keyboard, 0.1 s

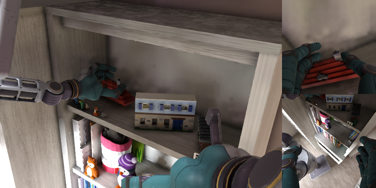R 104 417 441, -15 66 74, 99 7 14, 202, tips 0 -119 232, 37 116 235, 0 116 235, -37 116 235. L -115 510 1228, 65 13 75, 68 35 -65, 67, tips 0 56 231, 37 -38 232, 0 -39 232, -37 -71 235. Camera 639, 1 43 90, 100 -3 0

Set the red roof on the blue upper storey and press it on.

L> d1 r16 s4 i1 l1 x15
